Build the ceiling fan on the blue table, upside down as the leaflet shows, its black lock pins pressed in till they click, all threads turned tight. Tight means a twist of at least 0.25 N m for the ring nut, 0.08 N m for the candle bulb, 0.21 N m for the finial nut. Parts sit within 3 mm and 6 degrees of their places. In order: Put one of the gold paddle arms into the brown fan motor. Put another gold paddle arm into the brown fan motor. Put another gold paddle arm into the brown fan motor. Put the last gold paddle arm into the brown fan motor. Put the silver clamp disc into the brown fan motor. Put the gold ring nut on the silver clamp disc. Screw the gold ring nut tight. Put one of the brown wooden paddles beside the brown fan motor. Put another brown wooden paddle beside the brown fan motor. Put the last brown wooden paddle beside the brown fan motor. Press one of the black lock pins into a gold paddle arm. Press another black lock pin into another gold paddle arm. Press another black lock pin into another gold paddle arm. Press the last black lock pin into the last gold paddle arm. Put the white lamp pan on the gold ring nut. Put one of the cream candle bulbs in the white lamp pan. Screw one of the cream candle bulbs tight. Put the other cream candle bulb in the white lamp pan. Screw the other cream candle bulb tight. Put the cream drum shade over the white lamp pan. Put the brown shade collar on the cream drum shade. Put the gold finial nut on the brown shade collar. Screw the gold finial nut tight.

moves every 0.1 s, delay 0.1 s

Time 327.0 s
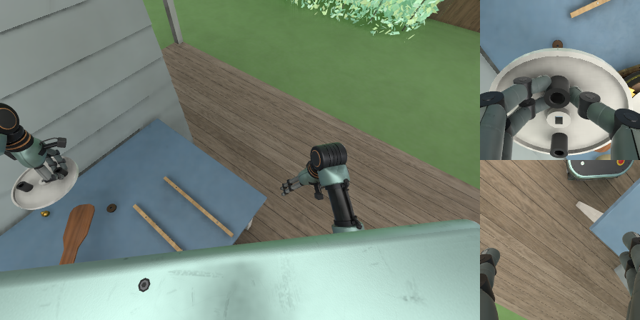C561 R562669315500600500401500490126t500425646i512574647m488574647e576629239 L358637316487599494544500410015t500516643i512483645m488485646e377594237

B471477571
L502498500 B471477572
B472478570
B473479566
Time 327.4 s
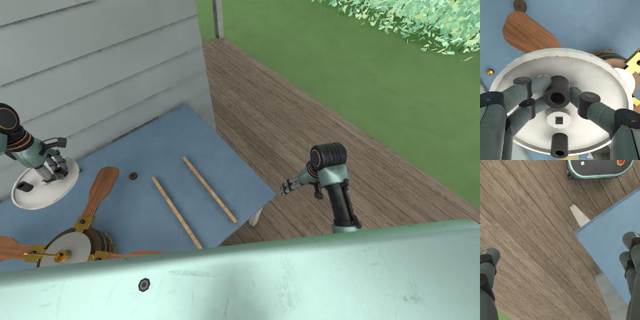C560 R561669316500600500401500490126t500425646i512574647m488574647e576630241 L358637317488599494544500410015t500516644i512483645m488485646e377595239

B476481560
B481485549
B485489536
B491493522
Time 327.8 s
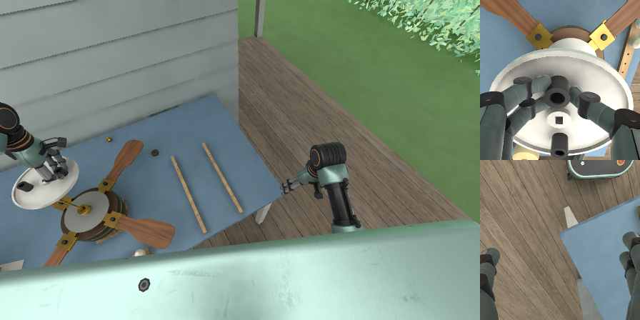C560 R561669317500600500401500490126t500425646i512574647m488574647e574630241 L357636317487599494544500410015t500516644i512483645m488485646e376595243

B496497510
hold
hold
hold
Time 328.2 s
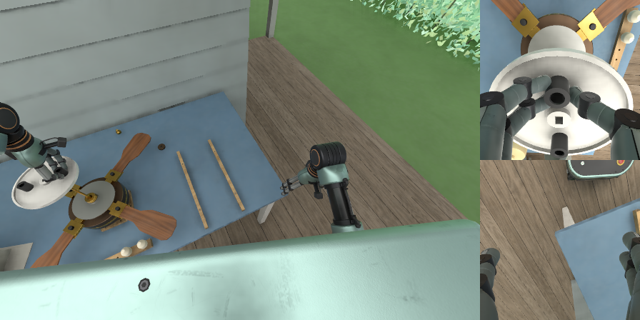C561 R561669316500600500401500490126t500425646i512574647m488574647e574630240 L357637317487599494544500410015t500516644i512483645m488485646e376595243

hold
hold
hold
hold
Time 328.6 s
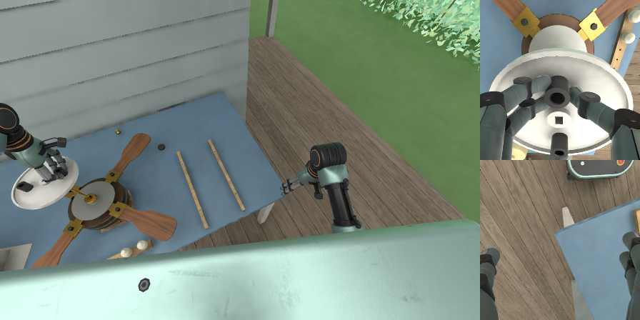C560 R561669316500600500401500490126t500425646i512574647m488574647e575630240 L357636317487599494544500410015t500516644i512483645m488485646e376595243

hold
hold
L502508500501502501500
L503518501502504501500
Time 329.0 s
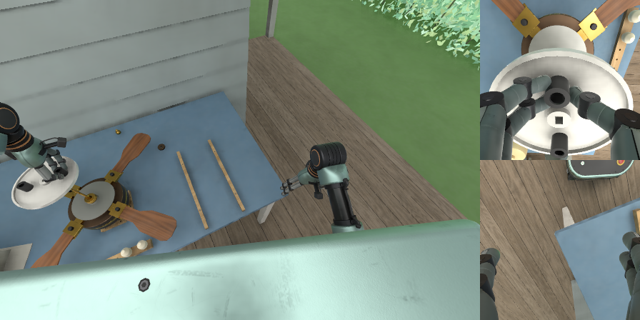C561 R561669316500600500401500490126t500425646i512574647m488574647e575630240 L357637317487599494544500410015t500516644i512483645m488485646e377596243

L503522501502505501500
L502519502502505501500
L502510501
L502502500
